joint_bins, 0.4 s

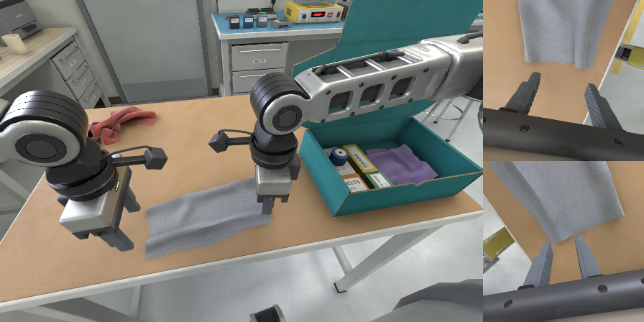R joints 97 45 -101 129 91 -83 11, 319 -136 49, -1 0 -100, 96 -29 -1, 32. L joints 106 38 -109 125 96 -75 -13, 339 115 56, 0 0 -100, -99 11 0, 63. Torso joints 318. Base. Head -17 46. Camera 117 -24 392, 67 -21 -72, -30 -96 0

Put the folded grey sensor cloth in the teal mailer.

131 135 132 126 134 124 165 74 135 149 131 128 136 118 106 145 128 128 128 128 128 128
